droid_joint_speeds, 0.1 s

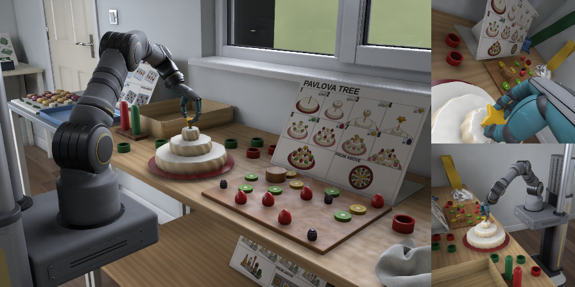R joints -30 40 10 66 -41 89 116, 512 198 157, 0 0 -100, 31 -95 0, 19, tips 13 16 104, 20 47 105, 2 48 106. Torso joints 468. Base. Camera -300 -832 515, 63 71 -32, 75 -67 -1

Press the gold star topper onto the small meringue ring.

[0.00, 0.00, 0.00, 0.00, 0.00, 0.00, 0.00, 0.71, 0.001, -0.065, 0.007, 0.008, 0.042, 0.013, -0.006, 0.041, 0.011, 0.000, 0.000, 0.000, 0.00]
